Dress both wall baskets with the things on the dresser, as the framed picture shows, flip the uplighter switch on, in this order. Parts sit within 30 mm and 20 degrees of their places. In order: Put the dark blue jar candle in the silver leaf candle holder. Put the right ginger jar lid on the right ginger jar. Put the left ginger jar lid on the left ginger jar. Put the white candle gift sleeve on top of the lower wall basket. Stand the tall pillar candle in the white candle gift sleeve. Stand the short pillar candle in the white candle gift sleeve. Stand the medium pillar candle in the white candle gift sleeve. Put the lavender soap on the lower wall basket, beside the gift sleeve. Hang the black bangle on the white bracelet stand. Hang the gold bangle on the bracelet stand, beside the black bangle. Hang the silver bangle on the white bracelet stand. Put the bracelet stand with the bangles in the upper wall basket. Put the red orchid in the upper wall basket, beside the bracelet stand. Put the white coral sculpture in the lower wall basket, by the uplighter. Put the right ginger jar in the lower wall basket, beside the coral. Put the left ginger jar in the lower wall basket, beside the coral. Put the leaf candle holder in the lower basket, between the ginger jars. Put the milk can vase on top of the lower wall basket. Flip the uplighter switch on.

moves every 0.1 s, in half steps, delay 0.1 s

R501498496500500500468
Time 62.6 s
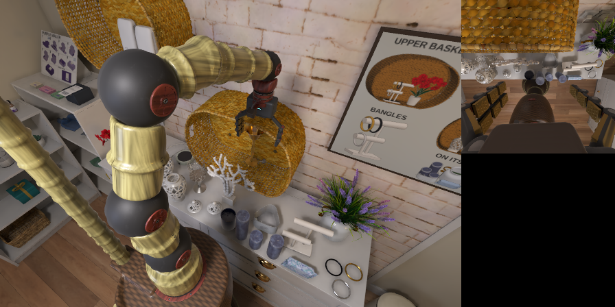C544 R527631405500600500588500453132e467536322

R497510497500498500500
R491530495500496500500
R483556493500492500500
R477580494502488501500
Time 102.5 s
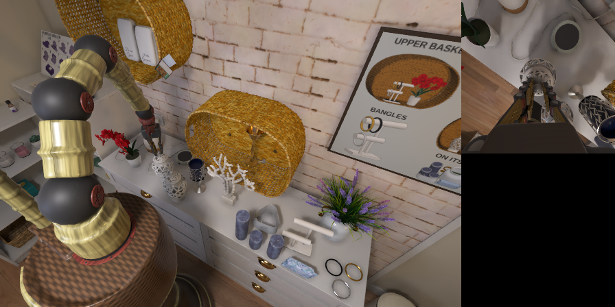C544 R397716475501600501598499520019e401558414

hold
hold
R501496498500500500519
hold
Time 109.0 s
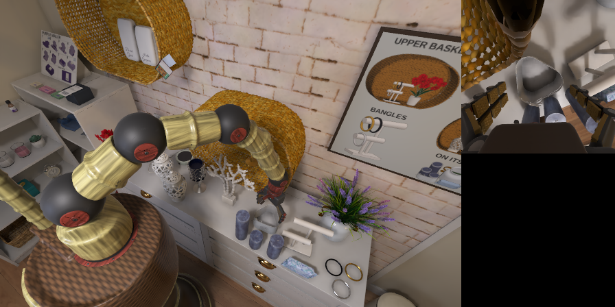C544 R551744394500600500557500418132e498586367

R497548495
R499548496500502500500
R499546498
R499542498501502498500
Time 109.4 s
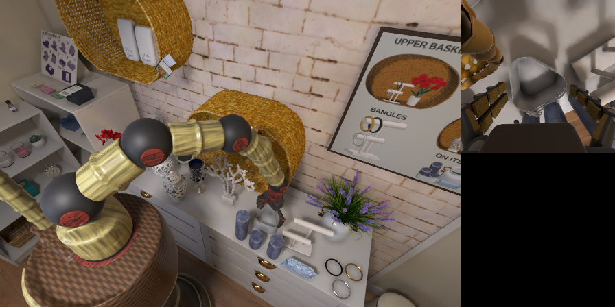C544 R551754393499600500556500417132e500594368

R498536499
R496528499
R496514499
R498502499
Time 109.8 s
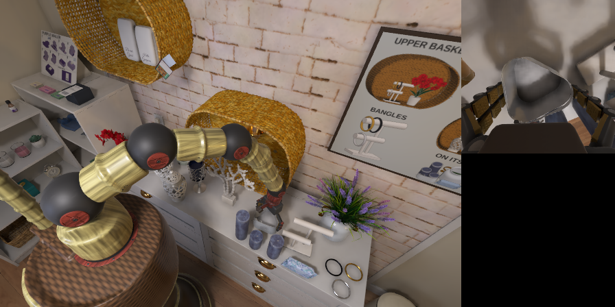C544 R551762393500600500555500417132e501602368

hold
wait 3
R499496498
hold
hold
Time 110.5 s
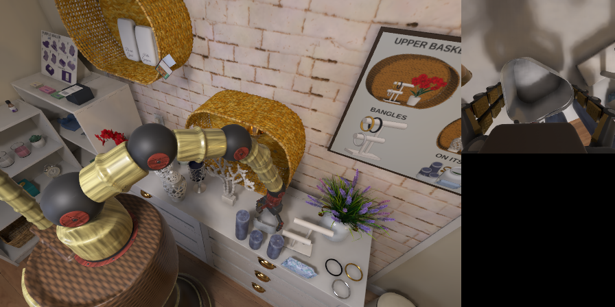C544 R551763393500600500555500417132e501603368

hold
R496494499500500500490
hold
hold
hold
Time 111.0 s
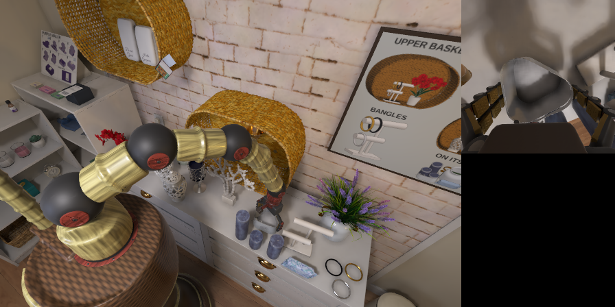C544 R551762393500600500555500417131e501603368

hold
hold
R498498499
hold
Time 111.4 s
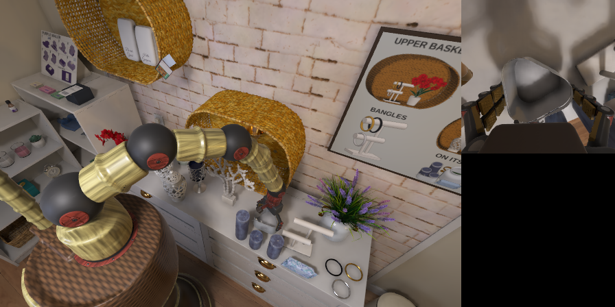C544 R551762393500600500555500417124e501603368

hold
R497476497
R495452495
R495426488
R490414477500504500500
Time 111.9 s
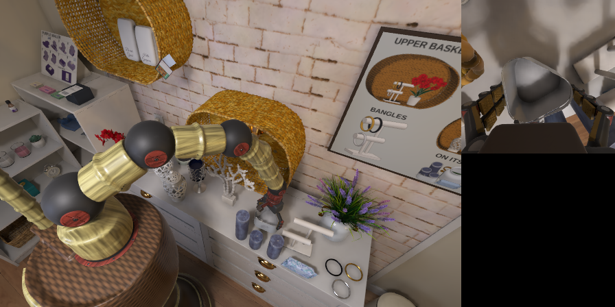C544 R551756392500600500555500417124e501598367

R487404470
R488402468499504502500
R488398468499506502500
R486392467499506502500
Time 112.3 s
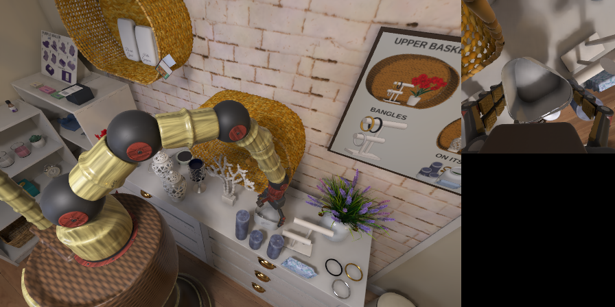C544 R549737386500600500553500415124e498580363

R486388467499504502500
R486386469499504502500
R486386474498504501500
R485384477
